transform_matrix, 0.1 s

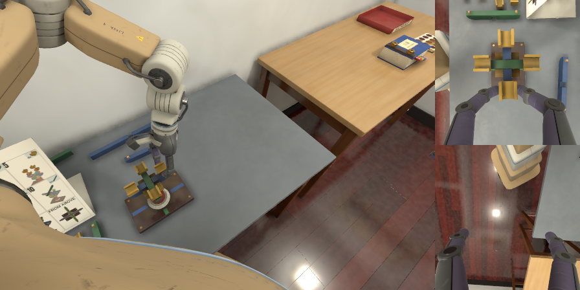R 353 -293 422, -1 0 -100, 49 87 -1, 126, tips 0 -74 146, 0 74 147. L 291 289 180, -26 14 -96, 51 86 -1, 25, tips 0 22 146, 0 -19 146. Base. Head 23 54. Camera 84 28 701, 53 23 -82, 39 -92 0
right matrix: -0.872 0.490 -0.005 0.353 0.490 0.872 -0.003 -0.293 0.003 -0.005 -1.000 0.422; gripper: 0.126; thumb: 0.000 -0.074 0.146; index: 0.000 0.074 0.147
left matrix: -0.823 0.508 -0.255 0.291 0.488 0.862 0.141 0.289 0.291 -0.008 -0.957 0.180; gripper: 0.025; thumb: 0.000 0.022 0.146; index: 0.000 -0.019 0.146
base: 0.000 0.000 0.000
head: 0.398 0.951

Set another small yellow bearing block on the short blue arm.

left matrix: -0.820 0.515 -0.250 0.290 0.491 0.857 0.154 0.288 0.294 0.003 -0.956 0.178; gripper: 0.010; thumb: 0.000 0.011 0.142; index: 0.000 -0.004 0.141
